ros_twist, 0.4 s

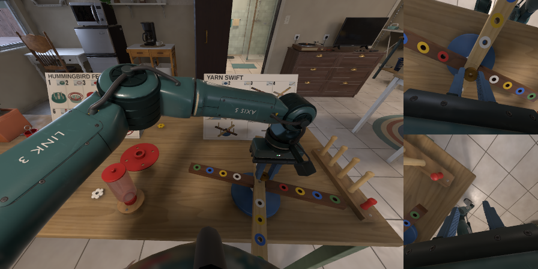R 246 -499 990, 1 0 -100, -64 -77 -1, 48. L 385 -168 983, -1 1 -100, 0 100 1, 25. Base. Camera 114 3 1352, 77 3 -64, 4 -100 0

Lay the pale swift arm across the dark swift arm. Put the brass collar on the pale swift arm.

right_twist: {linear: {x: 0.000, y: 0.000, z: 0.000}, angular: {x: 0.00, y: 0.00, z: 0.00}}
right_gripper: {position: 0.048}
left_twist: {linear: {x: 0.000, y: -0.005, z: -0.008}, angular: {x: 0.00, y: 0.00, z: 0.00}}
left_gripper: {position: 0.000}
cmd_vel: {linear: {x: 0.000, y: 0.000}, angular: {z: 0.000}}
